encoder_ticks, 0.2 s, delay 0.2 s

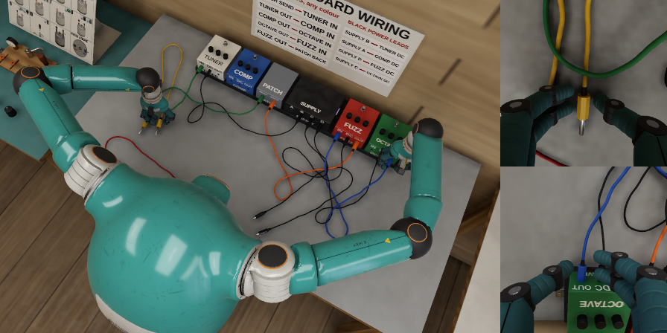R joints 80 69 -65 69 94 -86 -81, 558 -404 928, 1 6 -100, -13 99 5, 22, tips 0 -20 146, 12 19 147, -12 19 147. L joints 49 85 -53 122 -101 76 -20, 360 341 837, 0 1 -100, 34 -94 -1, 21, tips 0 20 145, 12 -19 146, -12 -19 147. Torso joints 468. Base. Camera -135 -241 2087, 37 17 -91, 49 -87 4
2957,2838,1311,2828,3118,1068,1124,22,0,-20,146,12,19,147,-12,19,147,2611,3013,1445,3432,898,2914,1824,21,0,20,145,12,-19,146,-12,-19,147,468,0,0,2048

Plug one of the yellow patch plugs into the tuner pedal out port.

2960,2863,1305,2896,3095,1054,1173,22,0,-21,146,12,20,147,-12,19,147,2611,3013,1445,3432,898,2914,1824,22,0,20,145,12,-19,146,-12,-19,146,468,0,0,2048
